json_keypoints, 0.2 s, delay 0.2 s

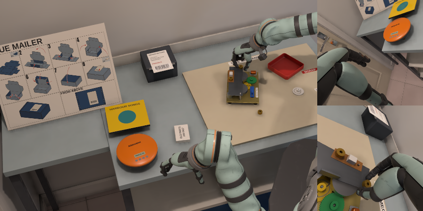R 409 -510 65, -1 0 -100, 100 -9 -1, 11, tips 14 23 105, 13 56 105, 6 38 52. L 392 103 193, 0 0 -100, -100 0 0, 81, tips 13 10 103, 18 -89 104, 3 -89 105. Base. Camera 83 775 1222, 33 -62 -71, -92 -39 -8
{"right": {"points": [410.0, -510.4, 184.9, 393.1, -508.5, 65.1, 424.4, -511.4, 64.8], "thumb": [14.4, 23.0, 104.9], "index": [12.8, 55.9, 104.9], "middle": [5.8, 38.1, 52.5]}, "left": {"points": [392.4, 102.7, 312.9, 341.7, 102.9, 193.1, 442.3, 102.9, 192.8], "thumb": [12.8, 10.3, 103.3], "index": [17.8, -89.0, 104.3], "middle": [3.4, -89.5, 105.3]}, "base": [0.0, 0.0, 0.000]}

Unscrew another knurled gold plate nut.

{"right": {"points": [410.2, -512.6, 185.9, 400.2, -500.3, 65.9, 419.6, -524.9, 65.9], "thumb": [13.4, 22.0, 104.9], "index": [12.8, 55.7, 105.9], "middle": [5.8, 37.1, 57.5]}, "left": {"points": [391.4, 102.1, 313.7, 341.0, 102.2, 193.7, 441.6, 102.2, 193.6]}, "base": [0.0, -0.1, 0.000]}
